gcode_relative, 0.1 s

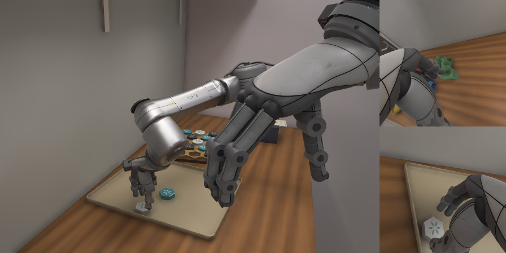R 670 -435 45, 0 0 -100, 15 -99 0, 49, tips 13 18 134, 26 83 136, 7 83 135, -11 43 71. L 613 5 351, 0 0 -100, -100 0 0, 104, tips 9 10 133, 25 -112 135, 6 -113 135, -11 -113 131. Base. Camera 793 254 514, -31 -88 -36, -95 32 4

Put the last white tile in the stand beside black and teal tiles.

T1 G91 G1 X0.0 Y-1.0 Z-5.1 A0.0 B0.0 C0.0 S48.3
